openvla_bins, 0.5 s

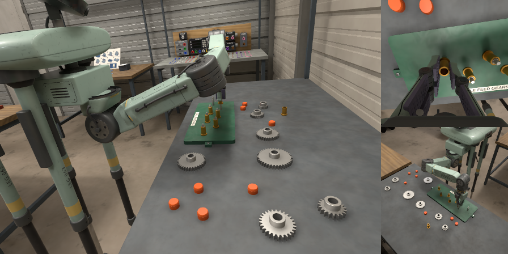R 136 -140 1031, 11 91 41, -30 42 -86, 16. Base. Camera 387, -11 -91 -41

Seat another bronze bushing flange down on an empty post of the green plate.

129 146 137 128 128 128 18 128 128 128
